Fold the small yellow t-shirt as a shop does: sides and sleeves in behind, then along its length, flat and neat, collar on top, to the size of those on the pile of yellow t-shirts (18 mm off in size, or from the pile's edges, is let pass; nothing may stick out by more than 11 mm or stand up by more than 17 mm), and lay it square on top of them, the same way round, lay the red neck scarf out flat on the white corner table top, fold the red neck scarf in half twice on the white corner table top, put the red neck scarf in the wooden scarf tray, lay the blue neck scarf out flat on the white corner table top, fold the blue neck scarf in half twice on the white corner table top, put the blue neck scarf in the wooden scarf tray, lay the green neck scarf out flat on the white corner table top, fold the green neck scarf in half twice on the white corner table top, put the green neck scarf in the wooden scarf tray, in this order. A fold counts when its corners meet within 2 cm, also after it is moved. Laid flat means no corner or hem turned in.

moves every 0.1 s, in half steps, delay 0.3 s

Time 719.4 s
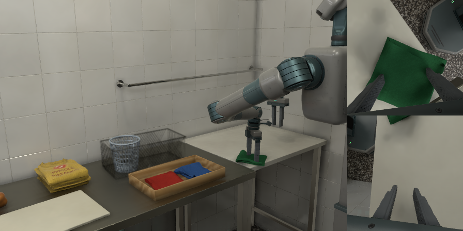C512 R655633771502600497441504580040e732546745 L605665713500600500512500401105e550580649

L501498490500512500500
hold
hold
hold
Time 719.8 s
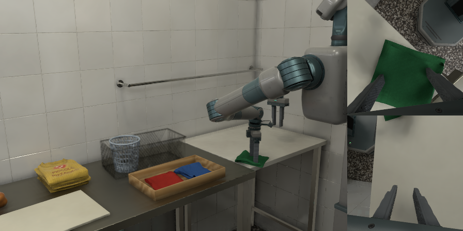C512 R655633771502600497441504580040e732546745 L606665710500600500496500400105e549578649

L500500498
L502500498498500500500
L504500498498506500500
L506500496498512500500
L511498493500522500500
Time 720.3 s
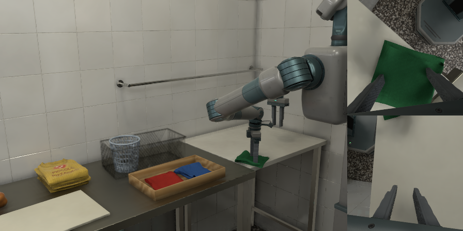C512 R655633771502600497441504580040e732546745 L606665709500600500494500400105e548578649

L515498491500530500500
L519500488500536500500
L519500488500540500500
L519500486500540500500
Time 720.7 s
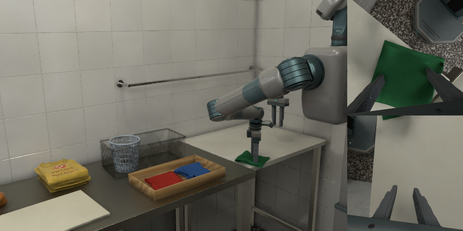C512 R655633771502600497441504580040e732546745 L607665709500600499488499401105e549577650

L519498484500538500500
L515498485500532500500
L513498489500526500500
hold
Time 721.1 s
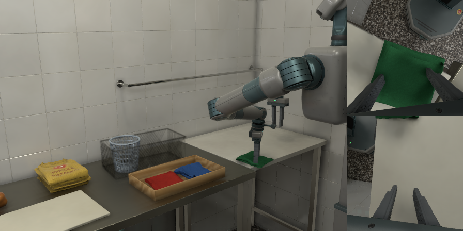C512 R655633771502600497441504580040e732546745 L610665708500600500468500405105e550576651

hold
hold
L500500496
hold
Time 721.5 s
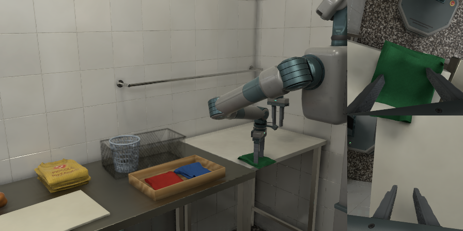C512 R655633771502600497441504580040e732546745 L612665706499600500453500412105e550576652

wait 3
L500492496
L500486496
L500470498
L500458498500500500497
L500456496500496500500
